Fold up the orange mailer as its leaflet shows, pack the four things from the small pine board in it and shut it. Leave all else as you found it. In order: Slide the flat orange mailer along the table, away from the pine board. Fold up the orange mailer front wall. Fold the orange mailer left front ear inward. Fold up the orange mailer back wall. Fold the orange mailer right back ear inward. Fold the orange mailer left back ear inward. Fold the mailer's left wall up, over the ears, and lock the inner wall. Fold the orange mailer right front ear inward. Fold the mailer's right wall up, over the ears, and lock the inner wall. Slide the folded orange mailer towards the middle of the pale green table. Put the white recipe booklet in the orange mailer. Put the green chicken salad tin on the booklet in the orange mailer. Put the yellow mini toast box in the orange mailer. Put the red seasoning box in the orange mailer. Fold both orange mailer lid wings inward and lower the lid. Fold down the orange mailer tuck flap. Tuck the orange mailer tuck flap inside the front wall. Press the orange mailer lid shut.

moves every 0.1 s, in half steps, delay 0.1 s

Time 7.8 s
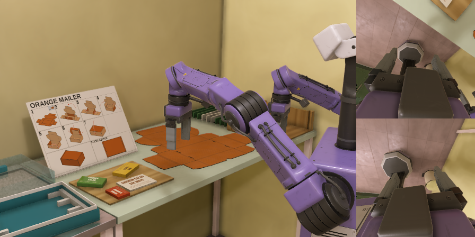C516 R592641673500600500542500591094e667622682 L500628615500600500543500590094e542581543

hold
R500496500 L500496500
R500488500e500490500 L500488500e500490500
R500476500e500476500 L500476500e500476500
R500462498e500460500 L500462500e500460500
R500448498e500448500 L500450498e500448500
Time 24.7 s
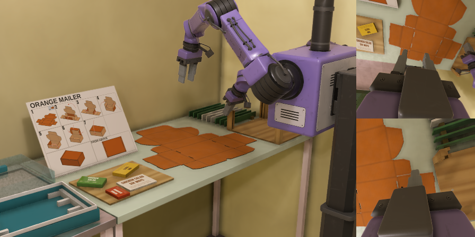C516 R554657794466585540576500565000e648573767 L505605731486598515571499570043e532527645

R482566518 L416636480520506522487
L418636480520506520500
L420634480520506520491
L420636482520506520500
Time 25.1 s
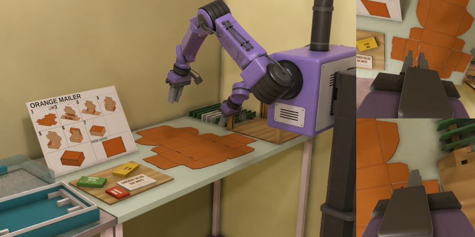C516 R550670798466585540576500565000e641581766 L492626728477594526573500568018e527531645

L420638488520506520492
L424640496518504518500
L428642505516504514500
L438644517510502510500
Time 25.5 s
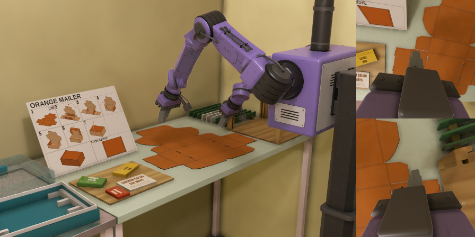C516 R550670798466585540576500565000e641581766 L480646726469588536575500566000e524541651

L451638529
L467606527
hold
L492528508502500502500
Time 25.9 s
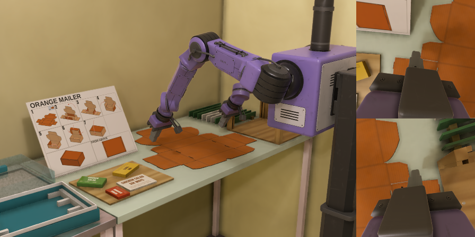C516 R550670798466585540576500565000e641581766 L472667729466585540576500565000e521559658

hold
hold
hold
hold
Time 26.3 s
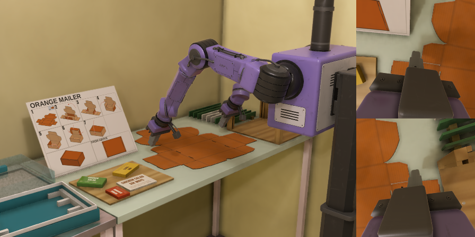C516 R551670798466585540576500565000e641581766 L471670730466585540576500565000e521563659

hold
Le510498508
L500498500e516498514
Le520498518
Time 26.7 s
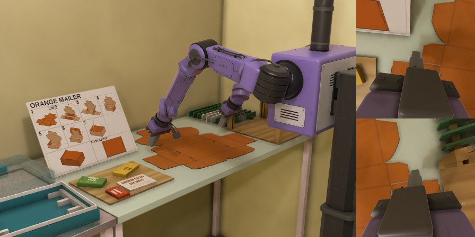C516 R550670798466585540576500565000e641581766 L471670730466585540576500565000e521563659

L500498502
Le522498516
hold
Le520500516
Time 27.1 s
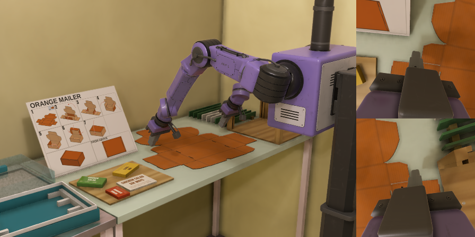C516 R551670798466585540576500565000e641581766 L471670730466585540576500565000e524563661

hold
Le520502516
hold
R500510500 L502510500
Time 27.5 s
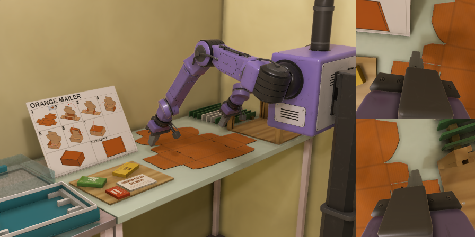C516 R550670798466585540576500565000e641581766 L471670730466585540576500565000e527563663

R502522500 L502522500
R502536500 L502536500
R502542498 L502544500
R502540498 L502540498
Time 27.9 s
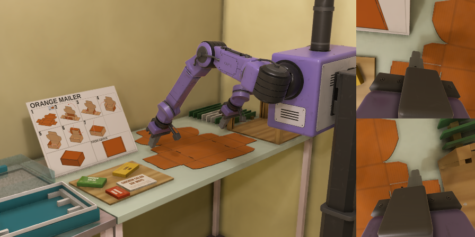C516 R551673798466585540576500565000e641583766 L471673730466585540576500565000e528565664

R502534498 L502532500
R500524500 L502524498
R502520498 L500520500
R504514496 L504516496
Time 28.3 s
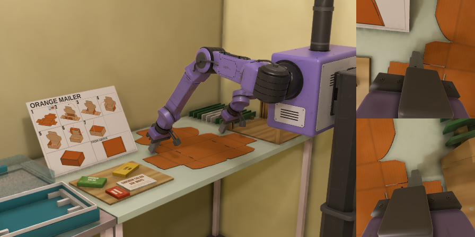C516 R551678798466585540576500565000e639585765 L471678730466585540576500565000e528569665

R508508492 L508510490
R516504480500498500500 L518504478
R525504467 L531504461500498500500
R535506455498496500500 L541504445498496500500
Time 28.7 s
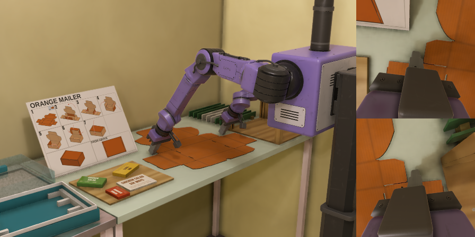C516 R551679798466585541576500565000e639586765 L472679730465585541576500565000e527570665

R539506447 L549504435
R541506445498494498500 L553504433498496498500
R539506445e536498503 L553504433498496498500e492458484
R539506445498494498500e538500503 L551504435498494498500e492460484
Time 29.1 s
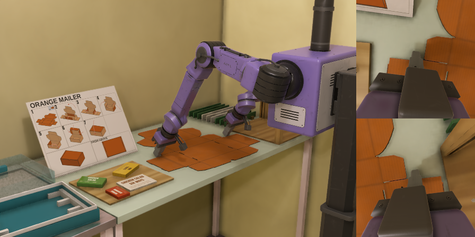C516 R556679791464584540575500566000e644585766 L478679722464584540575500566000e527563664

R539506445e538500503 L549504435e492464484
R541506443496496498500e534498501 L551504433498496498500e496468486
R541506443498496498500e532498501 L551504431498496498500e498470488
R541506443498494498500e532500501 L553504433498496498500e498472488
